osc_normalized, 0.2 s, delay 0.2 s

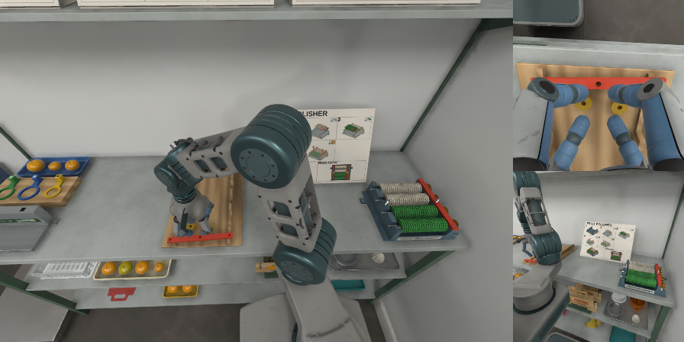R 387 330 84, 0 0 -100, 69 73 0, 41, tips 0 -30 158, 29 0 158, 0 30 157, -29 0 157. Base. Camera 20 159 720, 68 -4 -73, -5 -100 0

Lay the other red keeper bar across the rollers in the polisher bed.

[-0.010, 0.001, -0.095, 0.000, 0.000, 0.000, 0.48, 0.000, 0.000, 0.000, 0.000, 0.000, 0.000, 0.000, 0.000, 0.000, 0.000, 0.000, 0.000, 0.000, 0.000, 0.000]
